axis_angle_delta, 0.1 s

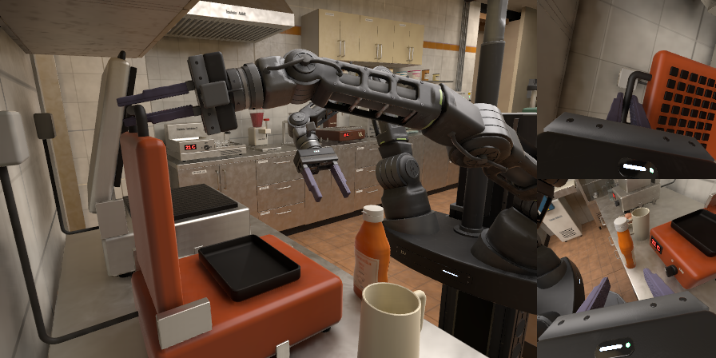R 395 -143 186, 15 75 -64, 98 -20 0, 72. L 864 -45 414, 96 -25 -16, -17 0 -99, 16. Camera 921 440 411, -49 -84 -23, -86 51 -4

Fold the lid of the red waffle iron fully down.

right rotation: -0.97 0.24 0.04 0.1
left position: 0.0 0.0 0.0; gripper: 0.6
